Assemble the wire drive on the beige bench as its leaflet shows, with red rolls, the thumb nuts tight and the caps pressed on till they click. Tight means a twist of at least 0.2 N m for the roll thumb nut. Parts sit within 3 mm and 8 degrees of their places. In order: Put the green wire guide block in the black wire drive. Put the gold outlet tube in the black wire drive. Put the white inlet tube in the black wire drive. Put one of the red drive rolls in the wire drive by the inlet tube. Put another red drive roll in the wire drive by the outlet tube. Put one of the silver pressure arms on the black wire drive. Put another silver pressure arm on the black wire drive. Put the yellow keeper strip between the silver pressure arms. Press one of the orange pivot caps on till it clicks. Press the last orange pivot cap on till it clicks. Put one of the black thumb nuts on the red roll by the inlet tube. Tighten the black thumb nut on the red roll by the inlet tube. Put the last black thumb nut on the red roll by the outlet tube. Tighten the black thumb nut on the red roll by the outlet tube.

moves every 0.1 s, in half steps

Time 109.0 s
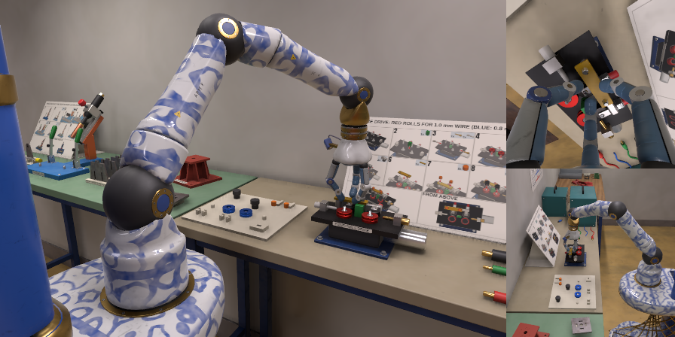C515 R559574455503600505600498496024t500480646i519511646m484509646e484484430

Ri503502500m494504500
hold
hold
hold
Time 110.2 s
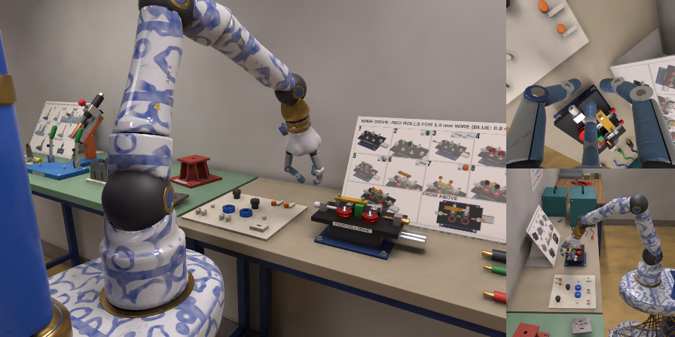C515 R538566475526592528596476488031t500476647i520511646m480512646e462471418

R415518588499504514500
R416528586482502527500
R424548582466502534500
R437562570459504532500e505586622
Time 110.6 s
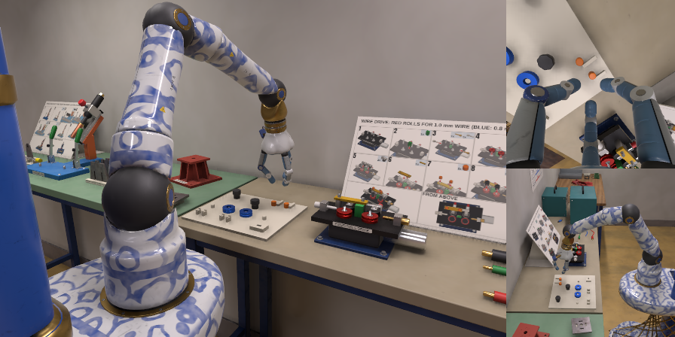C515 R520573494512598517599490487032t500476647i521512647m480512647e459478433

R459564545468502524500e512578594
R484556518482500513500
R497532503494500505500
R500510500
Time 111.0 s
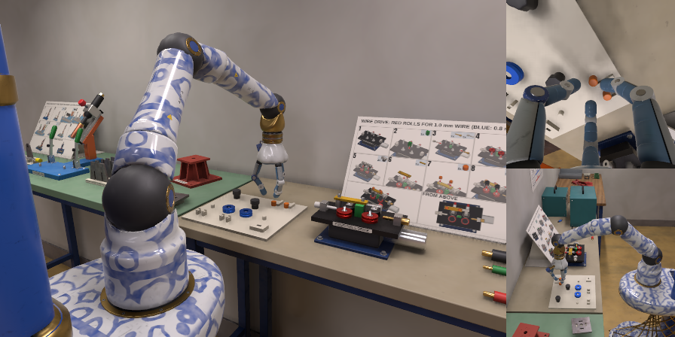C515 R514585500501600500599499487032t500476647i521512647m480512647e461490447

hold
hold
hold
hold
R501518499
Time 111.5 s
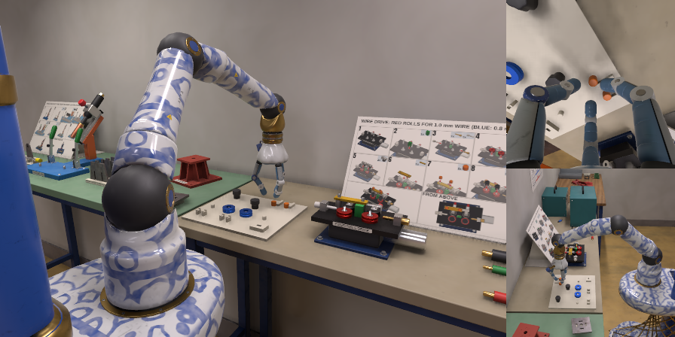C515 R514585500501600500599499487032t500476647i521512647m480512647e461490446

R501536499500500503500
R500536500
R497528500500500500500
R499514499
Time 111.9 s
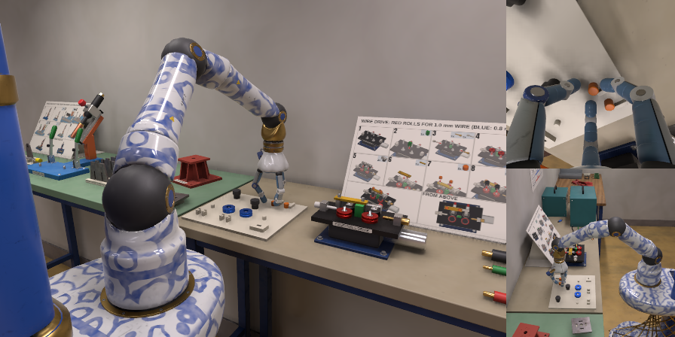C515 R514592500500600500599500487032t500476647i521512647m480512647e462493449

hold
hold
Rt500506500i495498500m505497500
hold
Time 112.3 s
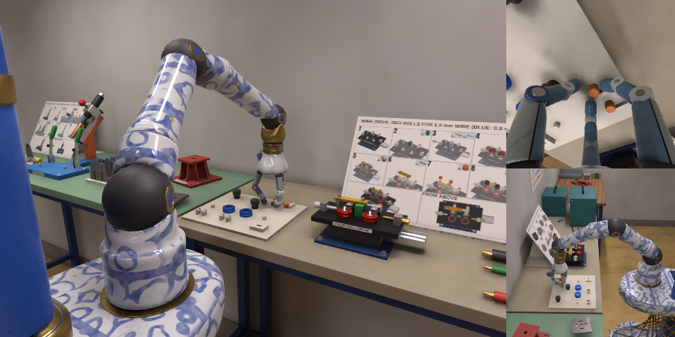C515 R514592500500600500599500487027t500479647i519511647m481511647e462493449

Rt500506500i495497500
Rt500506500i495497500m505497500
Rt500506500i495497500m505497500
Rt500506500i495497500m505497500
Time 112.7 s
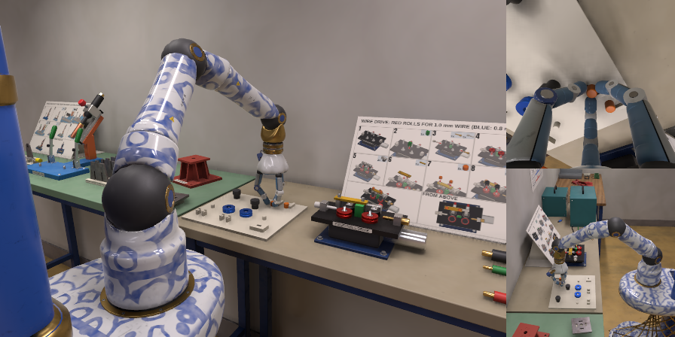C515 R514592500500600500599500487016t500485647i514508647m486508647e462493449

Rt500506500i495497500m505497500
Rt500502499i497499498m503498498
Rt500506497i491495495m509495495
Rt500510493i485492490m515492490
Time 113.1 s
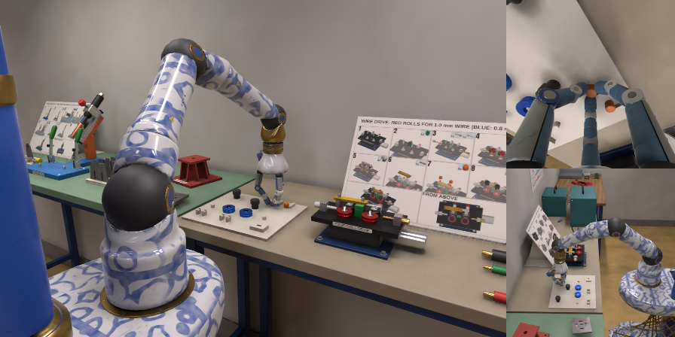C515 R514592500500600500599500487011t500488647i513507647m488507647e462493449

Rt500513493i482490489m518490489
hold
hold
hold
R500484500
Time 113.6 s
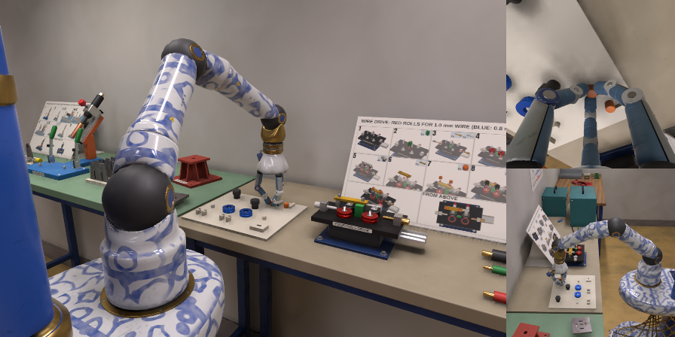C515 R514592500500600500599500487010t500489646i512506647m488507647e462493449

R501464499504500499500
R508440490518500490500
R518420478531498480500
R535412458540496472500
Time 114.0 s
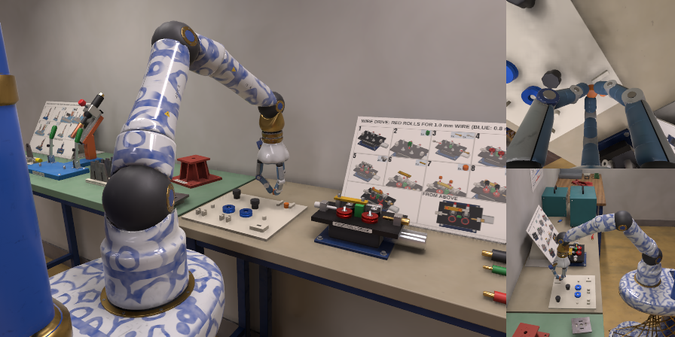C515 R516580498507599513599494487010t500489646i512506647m488507647e459483439

R556418439540496469500
R570434426525496474500
R580450422507498483500i482492490m517491490
R588468421485498498500
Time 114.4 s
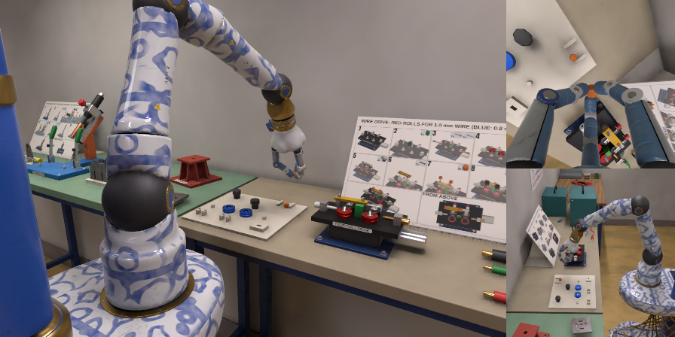C515 R531565483524592532597479488010t500489646i512506647m488507647e460470417

R590480421468496513500
R593496421460496528500
R587512427459496535500e592566581
R562528449470498527500e579562564
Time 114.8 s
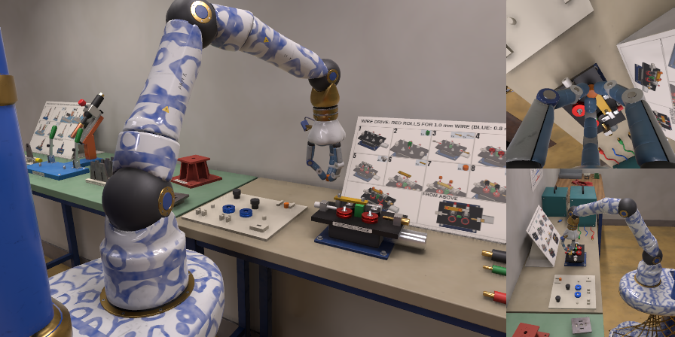C515 R550563465507599507600493495010t500489646i512507647m488507647e474479428

R533536473485498516500e549544536
R511524488494500508500t500511494m518492489e525522518
Re508506506
hold
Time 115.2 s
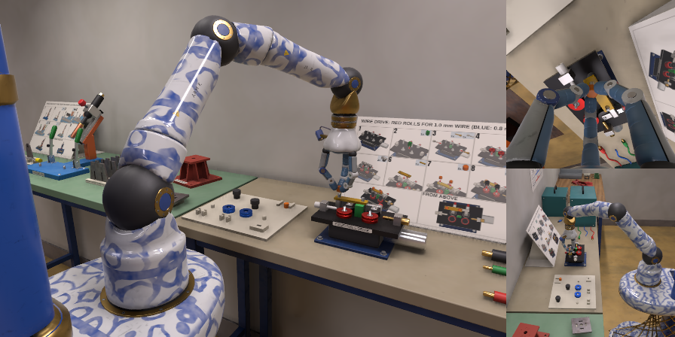C515 R554569461499600500600501495010t500489646i512507647m488507646e481484433

hold
R500502500
R500508500499500499500
R499510501
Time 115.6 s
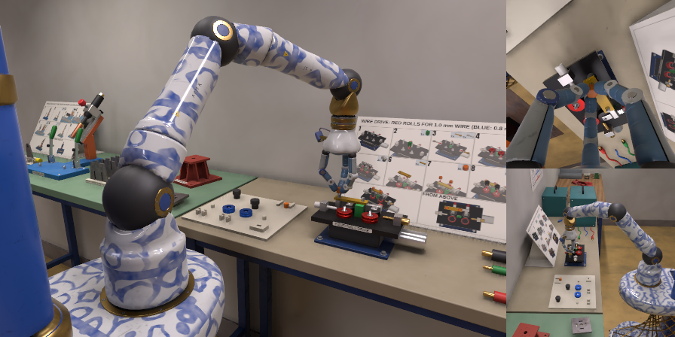C515 R554570461500600500600500495010t500489646i512507647m488507646e481484433

R499510501i481493490m517492490
R500510500
R500512500
R500510500
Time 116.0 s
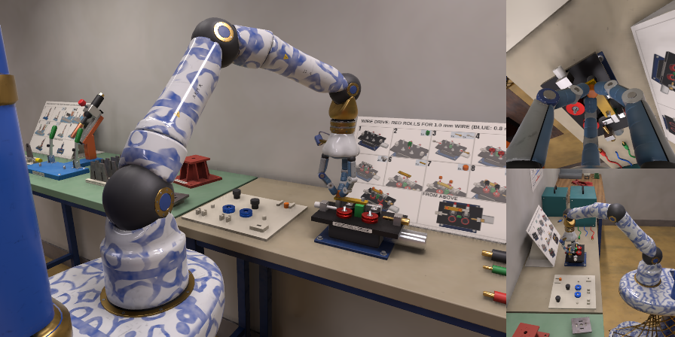C515 R554572461500600500600500495010t500489646i512507647m488507647e481485434

hold
R500500500
hold
hold
hold
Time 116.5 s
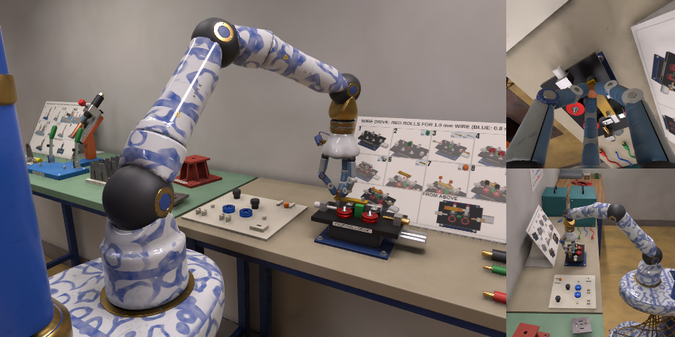C515 R554572461500600500600500495010t500489646i512507647m488507647e481485434

hold
hold
R499504499t500512493i478490486m521490487
R499508499t500515492i474488483m525488484
R500510500t500516491i474488482m525488483
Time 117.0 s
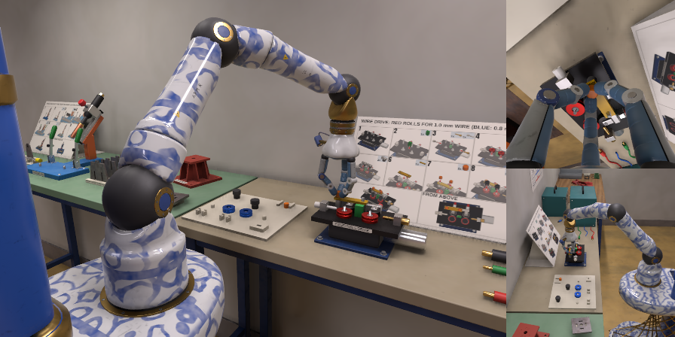C515 R554572461500600500600500495009t500490645i512507646m488507646e481485434

R500512500
hold
R500506500
R500502500
R500500500
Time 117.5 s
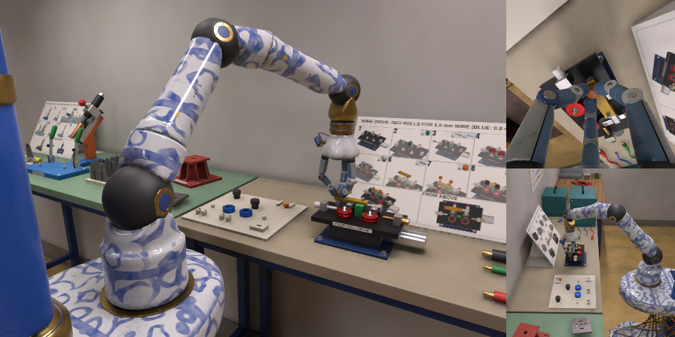C515 R554573461500600500600500495009t500490645i512506646m488507646e481485434

R500496500
R500494500
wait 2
Rt500508496i486494493m514494493
R499498499t500501500i499500500m501500500
Rt500499500i501500500m499500500
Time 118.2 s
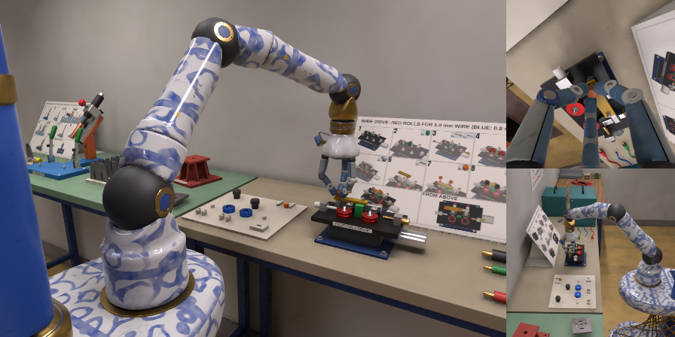C515 R554572461500600500600500495010t500489646i512507646m488507647e481485434

R500500500t500498499i501501499m499501499
Rt500498499i501501499m499501499
Rt500498499i502501499m498501499
Rt500495501i503502500m497502500
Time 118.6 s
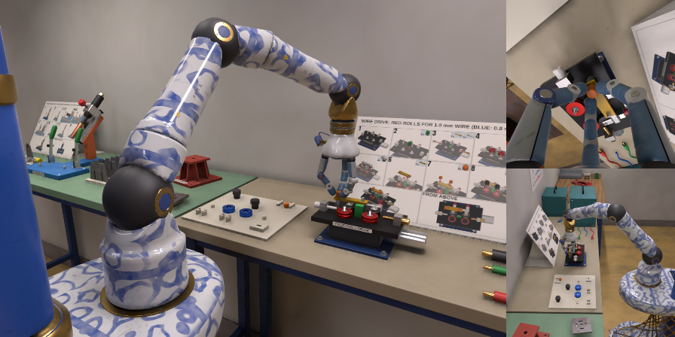C515 R554572461500600500600500495016t500486645i515508646m485509646e481485434

Rt500495501
R500498500t500496501m498501500
R500484500501500499500
R494466505506500495500t500496500i502501500m498501500
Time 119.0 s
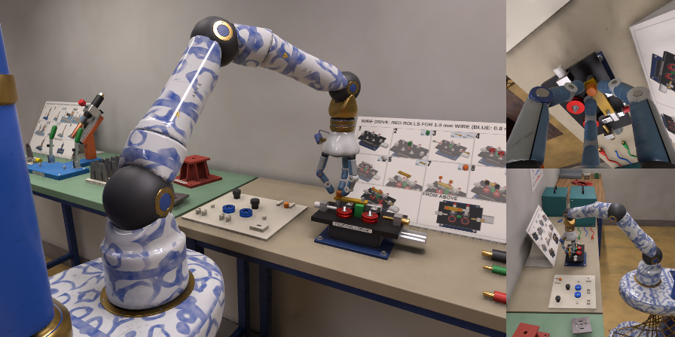C515 R554571461500600500600500495023t500481646i517510646m483510646e481484433

R470456524519500480500t500491500i507504500m493504500
R444458548531502466500
R421472568539504465500
R415496582538506474500
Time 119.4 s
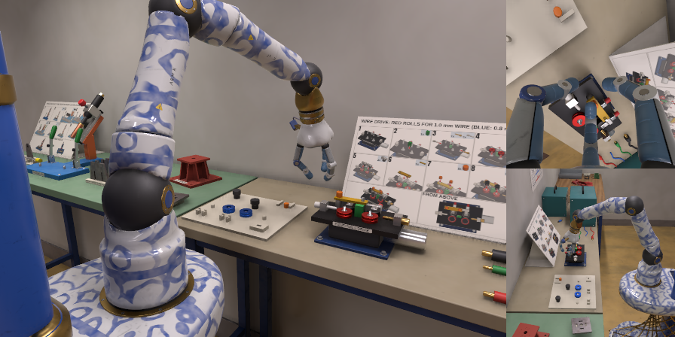C515 R541563474523594524597479490038t500473647i523513646m477514646e465473421

R415520588522506494500
R421540585496504517500
R435566577470504532500
R450584561456504537500
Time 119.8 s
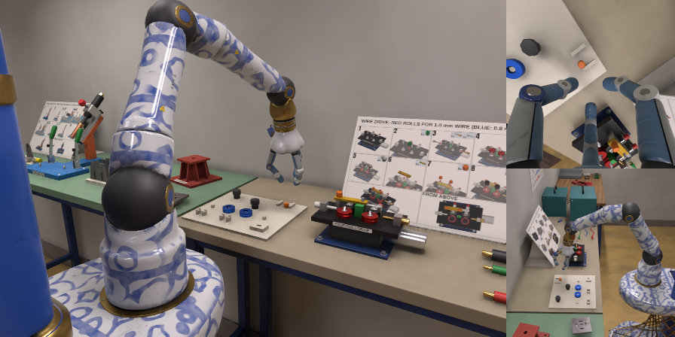C515 R525574492511598514599491487039t500472647i524514646m476514646e461477431

R474580534463504528500
R491562511478502517500
R497532500
hold
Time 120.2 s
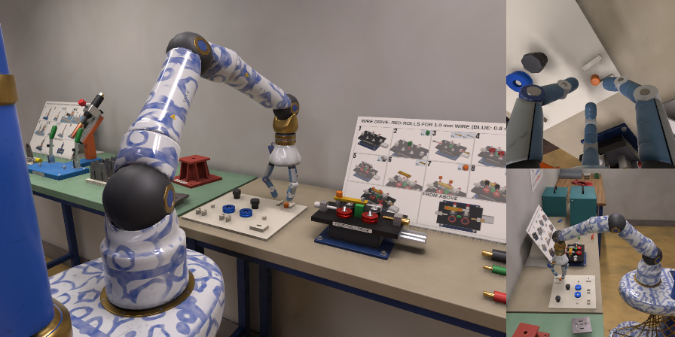C515 R523585494500600499599500487039t500472647i524514646m476514646e466490446

hold
R501500499
R500504500
R500518500e498510510
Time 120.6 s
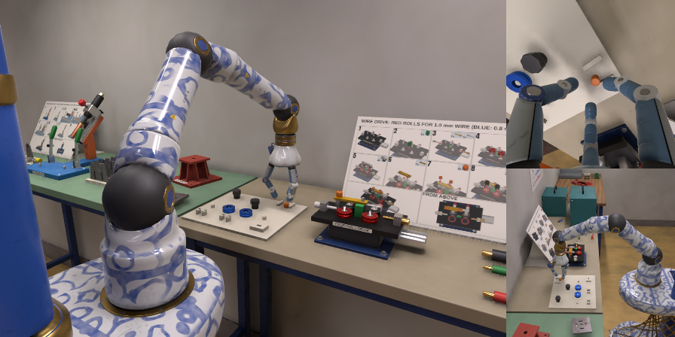C515 R522586494500600500599500487039t500472647i524514646m476514646e466490446

R501532499
R501534499
R501526499
R500514500
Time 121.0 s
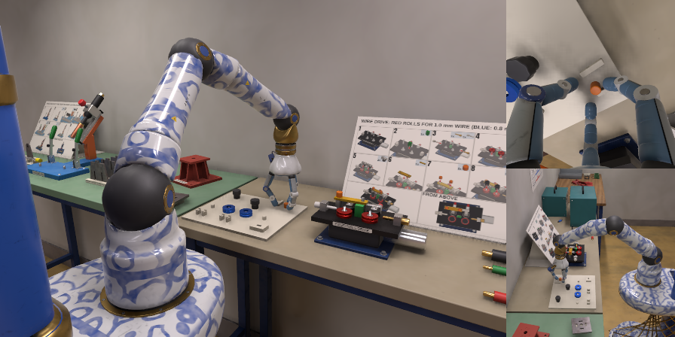C515 R523592494500600500599500487039t500472647i524514646m476514646e466493448

hold
hold
Rt500503500i498499500m502499500
Rt500505500i496498500m504497500
hold
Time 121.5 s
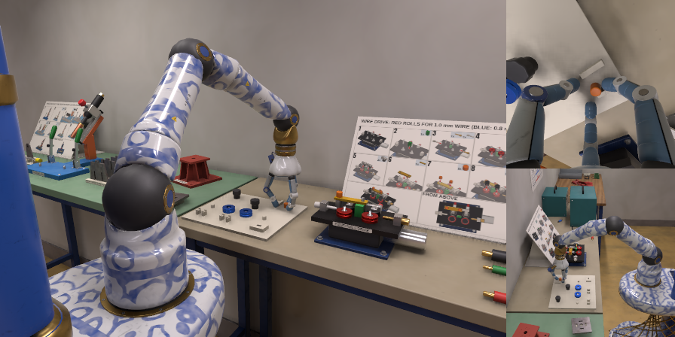C515 R523592494500600500599500487036t500475647i523513646m478513646e466493448

Rt500505500i496498500m504497500
Rt500505500i496498500m504498500
Rt500505500i496498500m504498500
Rt500505500i496498500m504498500
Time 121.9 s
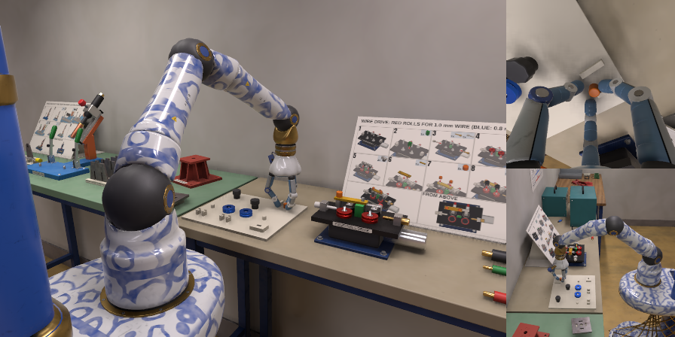C515 R523592494500600500599500487023t500482647i518510646m483510647e466493448

Rt500505500i496498500m504498500
Rt500505500i496498500m504498500
Rt500505500i496497500m504498500
Rt500505500i496497500m504497500
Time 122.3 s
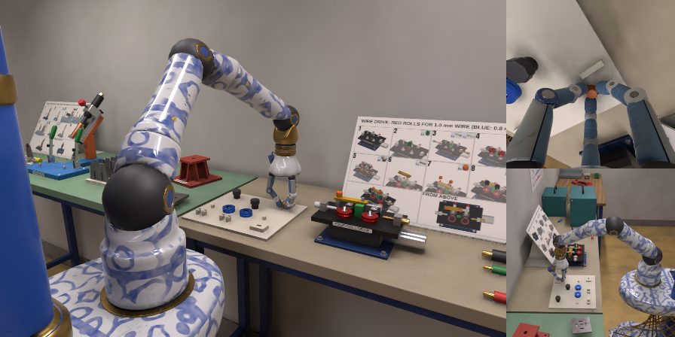C515 R523592494500600500599500487014t500487647i514508647m486508647e466493448

Rt500505500i499500500m501500500
Rt500504498i494497497m506497497
Rt500508495i488493493m512493493
Rt500512492i483490489m517490489
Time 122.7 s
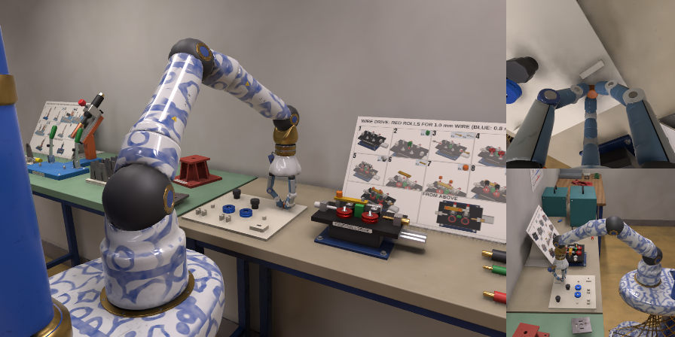C515 R523592494500600500599500487011t500489646i513507646m487507646e466493448

Rt500511493
hold
Ri484492491
Rm516492491
R500498500
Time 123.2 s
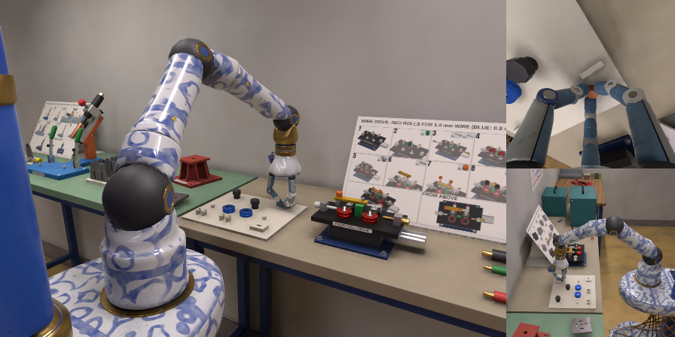C515 R523592494500600500599500487010t500489645i513507646m488507646e466493448

R501486499
R501470499503500500500
R505448493512500492500
R512432484522498486500
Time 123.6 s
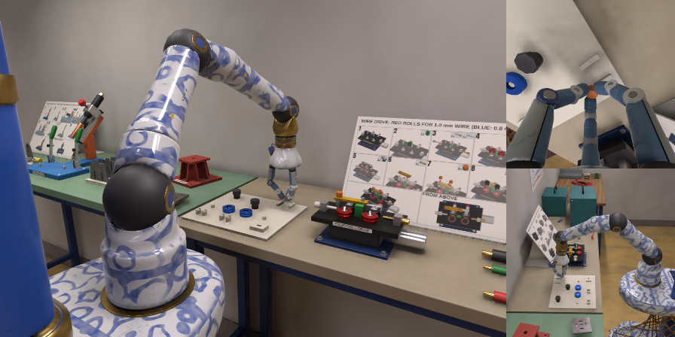C515 R524584493504600506599497487010t500489645i513507646m488507646e465488444

R527422467531496478500
R546420453535496471500
R560432438528498469500
R570448431517498474500
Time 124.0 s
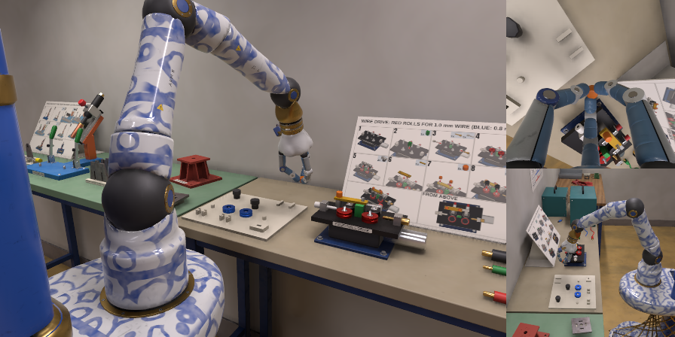C515 R535568482524593529597479487010t500489645i513507646m488507646e462473424

R577462430502498485500
R581472429489498497500
R583482428477496510500
R586492428468496524500e568542554
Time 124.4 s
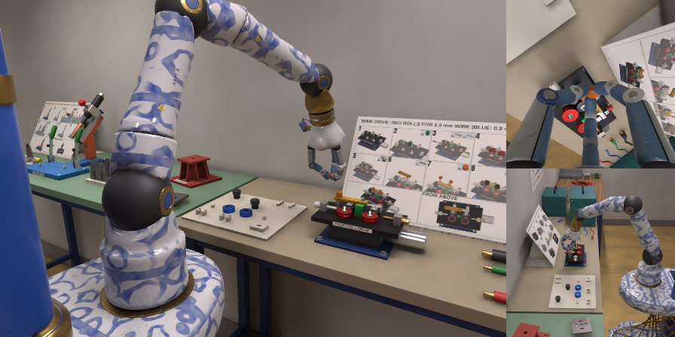C515 R553563466522596519598480492010t500489645i513507646m488507646e468473420

R586504431466498531500e592564566
R580516436469498534500t500510495i483493491
R553528455480498526500
R525534477491500514500
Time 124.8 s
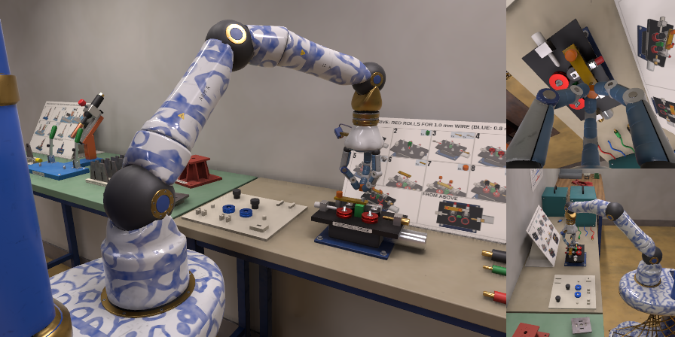C515 R566567454501600501600499495010t500489645i512507646m488507646e488486431

R507520493
R501506499
hold
hold
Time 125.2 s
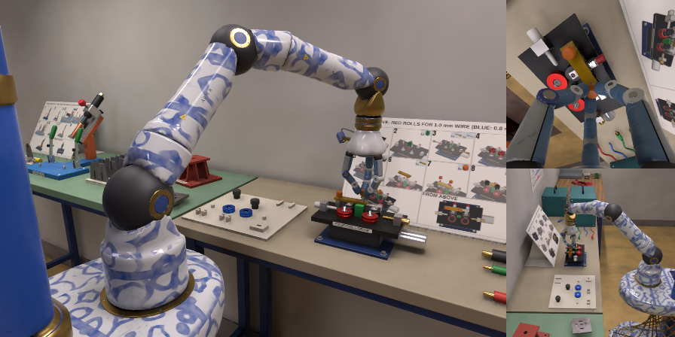C515 R567569453500600500600500495010t500489645i512507646m488507646e490488432

R500500500m517493491
R500504500
R500508500
R500510500499498501500
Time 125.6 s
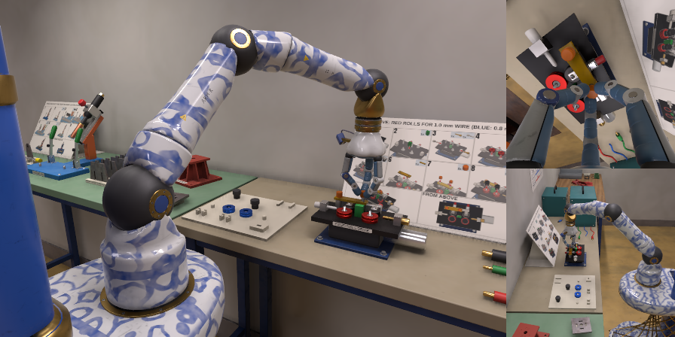C515 R567570453500600500600500495010t500490645i512507646m488507646e490489432

R500512500
R500512500500500500500
R500510500
hold
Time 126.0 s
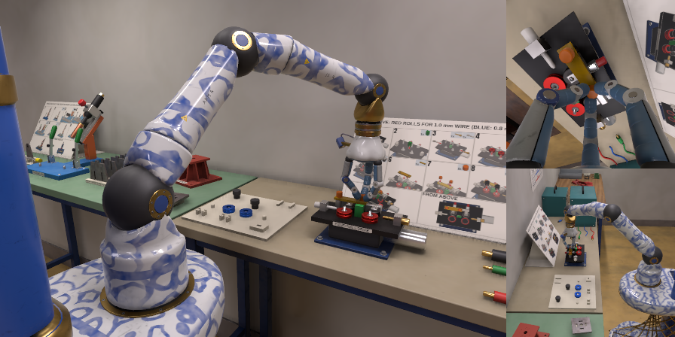C515 R567572453500600500600500496010t500490645i512507646m488507646e491489432

R500502500
R500500500
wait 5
R500504500t500512494i480492489m520491488
R500508500t500515492i477490485m524489484
R500510500t500515491i476489484m524488483
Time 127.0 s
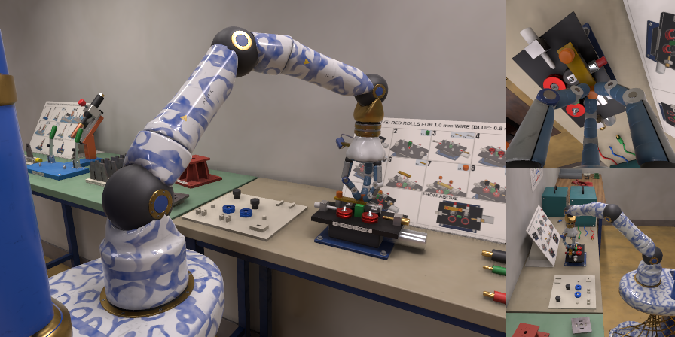C515 R566573453500600500600500496009t500490645i512507646m488507646e491489432

R501512499
Rm524489484
R500506500
R500502500
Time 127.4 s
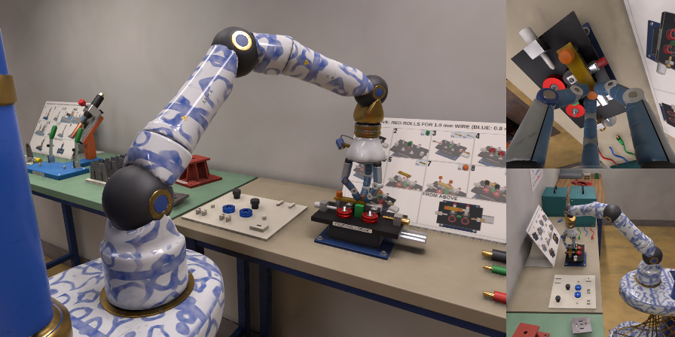C515 R566573453500600500600500496009t500490645i512507645m488507645e491490433

R500498500
R500496500
R501496499
R501496499
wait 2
Rt500508496i487495493m513494493
R500498500t500501500i499500500m501500500
Rt500499500i501500500m499500500
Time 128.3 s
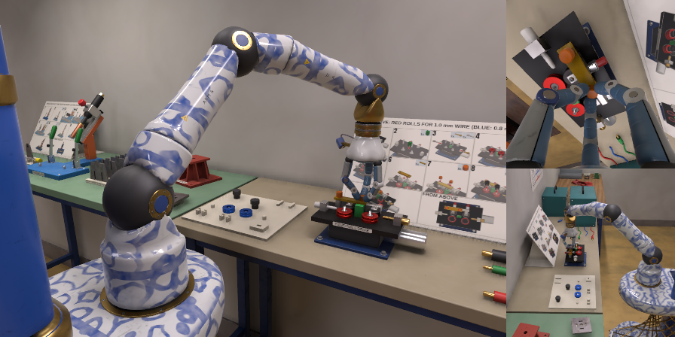C515 R566572453500600500600500496011t500489646i513507646m487507646e491489432

R500500500t500499500i501501500m499501500
Rt500498499i501501499m499501499
Rt500498499i502501499m498501499
Rt500497499i502502499m498502499
Ri501501500m498501500
R500498500t500497501m499501501
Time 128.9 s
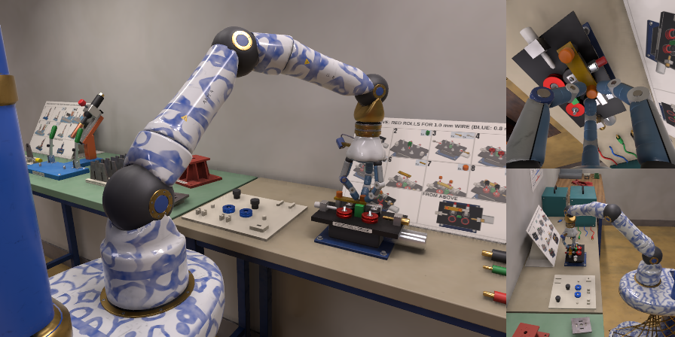C515 R567572453500600500600500496019t500484645i516509645m484509645e491489432

R499484501t500497501i501500501
R494470505503500497500t500494501i504502501m497502501
R468464524508500490500t500492501i505503501m495503501
R438464545514500482500m495503500
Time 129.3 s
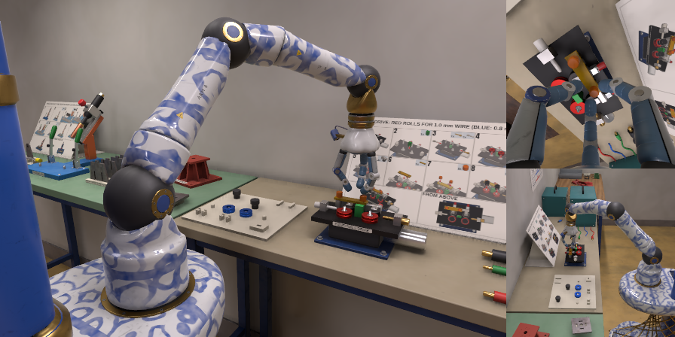C515 R562566457505600504600495496029t500477646i520511647m481511647e486485431

R415470564520500477500i503502500
R404480570525500474500
R403488572528500477500
R402494570528500483500
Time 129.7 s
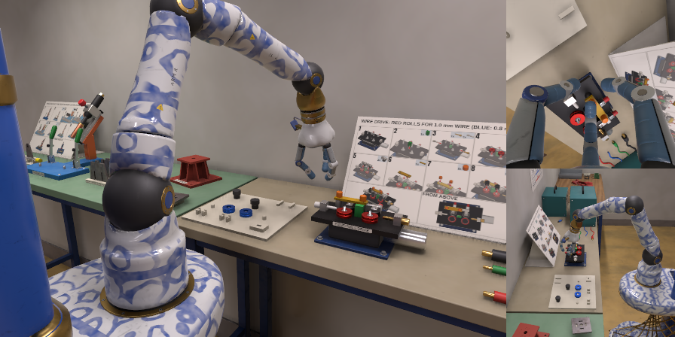C515 R542562473522595523597479493034t500475647i522512646m479512646e466473421

R401498573523498490500
R401502576517498498500
R404506576511498506500
R405508577502498511500e470508527
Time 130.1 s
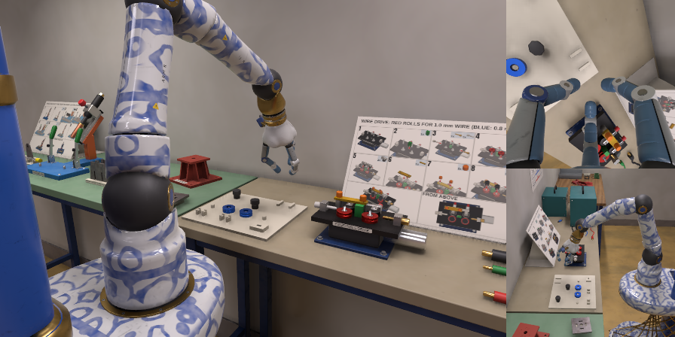C515 R521563490522591534597479492034t500475647i522512646m478512646e457469415

R405514577492498515500e471520551
R405518577485498519500e475530565
R408524577476498521500e477544582
R410532576471498521500
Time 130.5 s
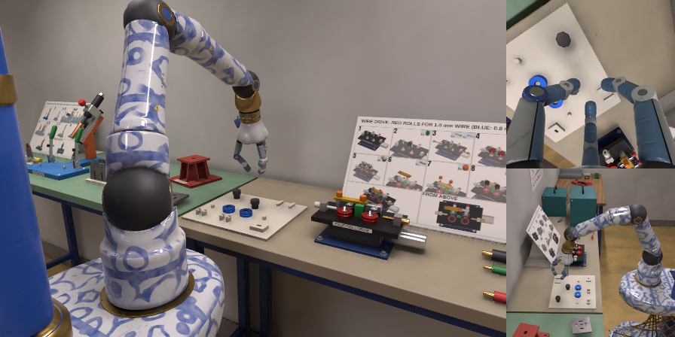C515 R502567505511597523599490494034t500475647i522512646m478512646e451476430

R416548571468498518500
R429560562470500514500
R455562540478500509500
R481554517488500505500
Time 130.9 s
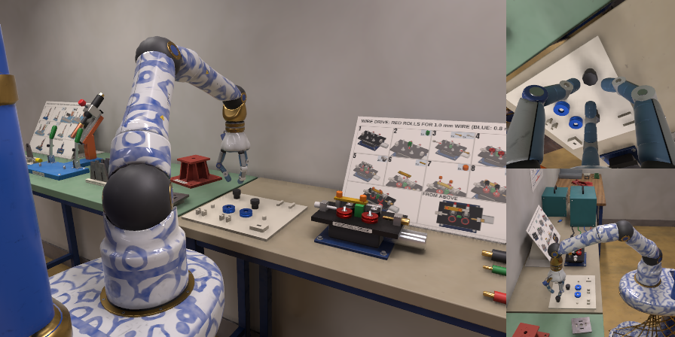C515 R486580518501600500600499496034t500475647i522512646m479512646e449491448

R497530503
hold
R500498497501498501500
R501498499
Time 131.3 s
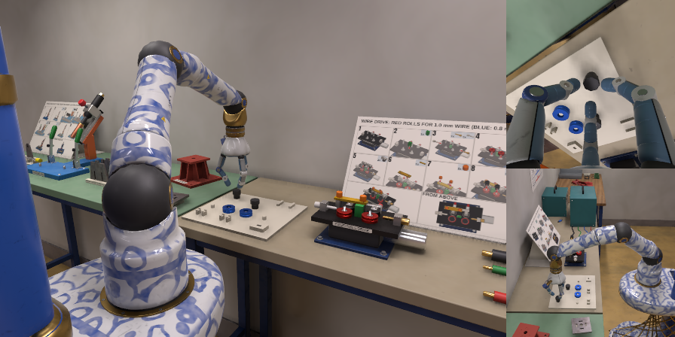C515 R486583518500600500600500496034t500475647i522512646m479512646e449494450

hold
R500502500
R500516500
R500530503
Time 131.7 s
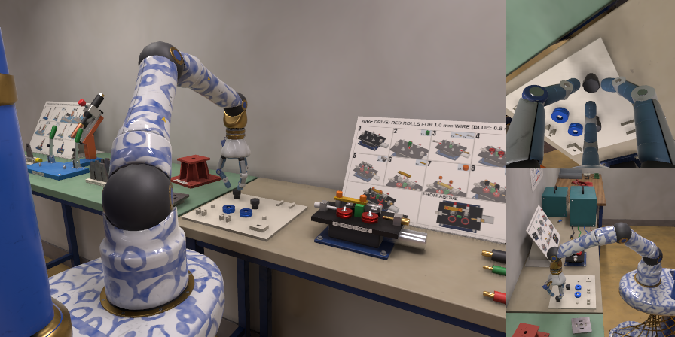C515 R486585518500600500600500496034t500475647i522512646m478512646e449494451

R501532501500502500500
R501526499
R501514499
hold
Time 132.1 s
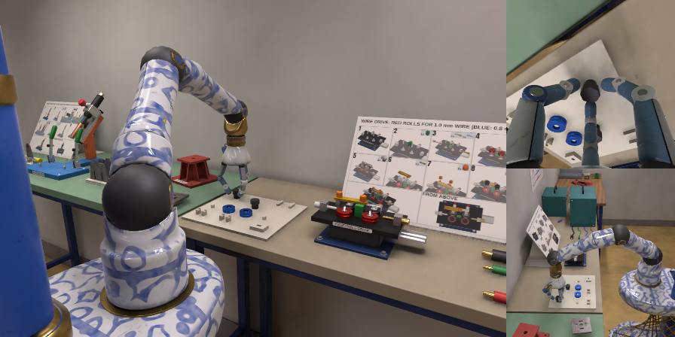C515 R486590518500600500600500495034t500475647i522512646m478512646e450496453

hold
Rt500503500i498499500m502499500
Rt500505500i496498500m504498500
Rt500505500
Rt500505500i496498500m504498500
Rt500505500i496498500m504498500
